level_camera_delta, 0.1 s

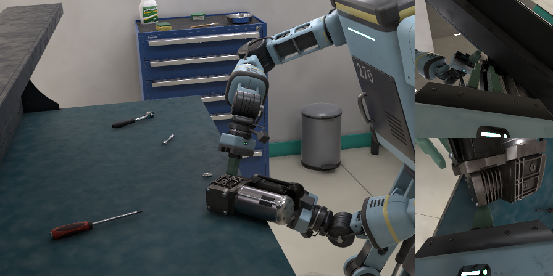R 26 660 1465, -26 91 -33, -52 -42 -74, 0. L 126 692 1428, -88 -37 28, -38 20 -90, 18. Base. Camera 697, -2 34 94, 100 5 0

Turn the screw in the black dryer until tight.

R500500500 L499499498540516488506 B500500500
